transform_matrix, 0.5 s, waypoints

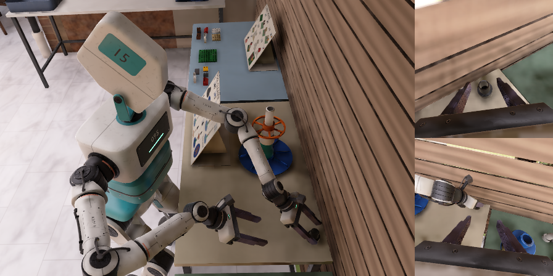R 565 -91 215, 67 40 -62, 51 -86 0, 76. L 745 74 54, 71 1 -71, 1 -100 0, 76. Base. Camera 669 -647 1212, -31 64 -71, 92 40 -5
right matrix: 0.537 0.508 0.674 0.565 0.318 -0.861 0.397 -0.091 0.782 0.001 -0.624 0.215; gripper: 0.076
left matrix: 0.707 0.009 0.707 0.745 0.006 -1.000 0.007 0.074 0.707 -0.001 -0.707 0.054; gripper: 0.076
base: 0.000 0.000 0.000

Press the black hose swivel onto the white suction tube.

right matrix: 0.536 0.508 0.674 0.565 0.318 -0.861 0.397 -0.091 0.782 0.001 -0.623 0.215
left matrix: 0.706 0.000 0.708 0.745 0.000 -1.000 -0.001 0.075 0.708 0.000 -0.706 0.021
